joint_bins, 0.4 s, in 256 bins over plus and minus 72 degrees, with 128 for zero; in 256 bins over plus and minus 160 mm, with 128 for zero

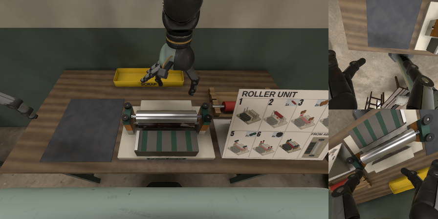R joints 134 16 -108 110 -71 38 115, 441 -33 239, 0 0 -100, 37 93 0, 89, tips 0 -57 145, 23 103 129, 0 50 146, -23 103 129. L joints 18 136 -4 132 -68 43 -138, 320 415 258, 0 0 -100, 0 -100 0, 89, tips 0 57 146, 23 -102 129, 0 -50 147, -23 -102 129. Torso joints 712. Base. Head 0 55. Camera 126 2 558, 57 0 -82, 0 -100 0

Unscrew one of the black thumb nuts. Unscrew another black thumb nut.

129 146 123 150 131 121 158 124 128 136 128 128 128 128 128 117 128 128 128 128 128 128 128 128 128 128 128 124 128 120 128 128 128 128 128 139 128 128 128 128 128 128 128 128 128 128
